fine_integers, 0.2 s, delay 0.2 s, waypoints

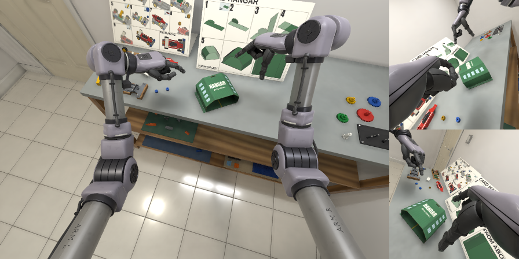R 671 -224 973, 8 22 -97, 79 58 19, 71, tips 15 -12 123, 26 105 125, 5 44 75, -11 40 66, -27 38 59. L 666 71 920, 8 -36 -93, -43 83 -36, 0, tips 33 -78 95, 26 -110 121, 5 -40 64, -11 -37 59, -27 -36 55. Base. Head -3 64. Camera 222 -3 1401, 44 -2 -90, -5 -100 0
67138,-22427,97272,-13733,-27707,-3600,7109,1524,-1198,12273,2584,10466,12471,500,4356,7475,-1128,3984,6609,-2705,3766,5948,66599,7080,92010,6985,-30050,5904,0,3262,-7800,9483,2648,-11033,12103,500,-3992,6356,-1122,-3744,5892,-2687,-3635,5463,0,0,0,-541,11179

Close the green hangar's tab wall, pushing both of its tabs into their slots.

done
